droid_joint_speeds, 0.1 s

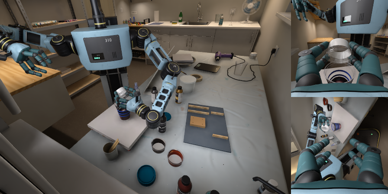R joints 64 118 -45 132 -27 76 -63, 297 -259 375, 12 69 -71, -12 -70 -70, 48, tips 18 -32 131, 19 32 131, -19 32 131, -19 -32 131. L joints 51 31 -73 68 159 -109 -13, 348 75 216, -77 -60 22, -61 79 0, 45, tips 19 30 131, 19 -32 131, -19 -33 131, -19 32 131. Torso joints 676. Base. Camera 961 136 602, -82 8 -57, 14 99 -6

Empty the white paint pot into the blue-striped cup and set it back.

[-0.01, -0.03, 0.03, -0.03, -0.01, 0.01, 0.02, 0.57, 0.000, 0.000, 0.000, 0.000, 0.000, 0.000, 0.000, 0.000, 0.000, 0.000, 0.000, 0.000, 0.00, 0.00, 0.00, 0.00, 0.00, 0.00, 0.00, 0.73, 0.000, 0.000, 0.000, 0.000, 0.000, 0.000, 0.000, 0.000, 0.000, 0.000, 0.000, 0.000, 0.000, 0.000, 0.000, 0.00]
